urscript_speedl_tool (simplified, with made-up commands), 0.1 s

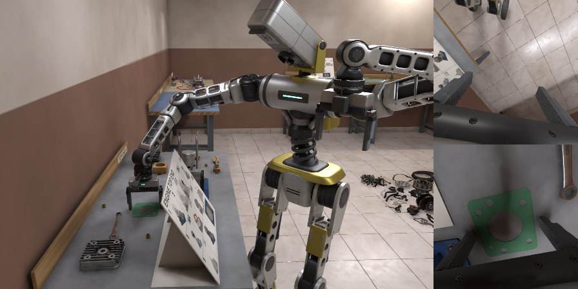R -285 655 1183, 0 100 0, -100 0 -9, 110. L 311 249 784, 0 100 0, 73 0 -68, 110. Base. Camera 1431, 0 32 95, 100 0 0

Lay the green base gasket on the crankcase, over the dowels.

right: speedl(in_tool([0.000, 0.000, 0.010, 0.00, 0.00, 0.00]), a=5)
right: rq_move(1)
left: speedl(in_tool([0.000, 0.000, 0.000, 0.00, 0.00, 0.00]), a=5)
left: rq_move(0)
set_base([0.000, 0.000, 0.00])
